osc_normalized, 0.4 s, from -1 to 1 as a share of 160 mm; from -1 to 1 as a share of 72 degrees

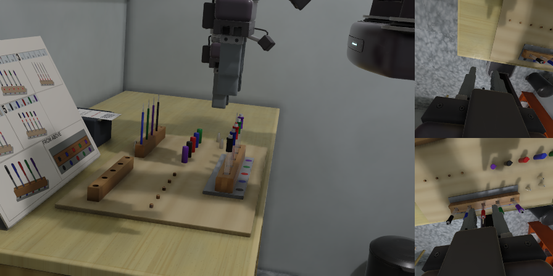R 400 -6 170, 0 0 -100, 1 -100 0, 34. L 345 320 256, 0 0 -100, 1 -100 0, 34. Base. Camera 256 1071 369, 15 -96 -25, -98 -17 9

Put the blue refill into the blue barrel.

[0.523, -0.117, 0.051, 0.000, 0.000, 0.000, 0.27, 0.003, -0.001, -0.001, 0.000, 0.000, 0.000, 0.28, 0.000, 0.000, 0.000]
